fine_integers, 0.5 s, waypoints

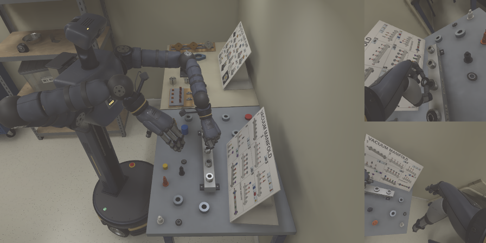R 536 -290 434, 0 0 -100, 100 0 0, 96, tips 15 -12 123, 21 106 124, 4 106 125, -13 107 122, -28 104 102. L 593 2 99, 0 0 -100, -66 75 0, 12, tips 18 -27 107, 18 -65 108, 6 -43 68, -10 -41 61, -22 -40 55. Base. Camera 833 -791 1062, -30 65 -69, 93 35 -7
53623,-28970,43389,-22202,-22215,4,9600,1494,-1203,12306,2111,10564,12424,395,10632,12533,-1255,10667,12163,-2815,10435,10223,59269,205,9909,-11173,29356,24,1208,1766,-2724,10667,1783,-6519,10791,627,-4345,6822,-1030,-4082,6094,-2167,-4026,5514,0,0,0

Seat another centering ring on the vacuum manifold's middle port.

53622,-28964,43388,-22204,-22217,4,9600,1492,-1200,12307,2112,10562,12425,393,10631,12533,-1256,10666,12164,-2815,10434,10224,59137,145,7652,-11187,29342,16,864,1790,-2845,10612,1807,-6149,10664,626,-4342,6793,-1048,-4103,6068,-2131,-4026,5519,2,0,-1
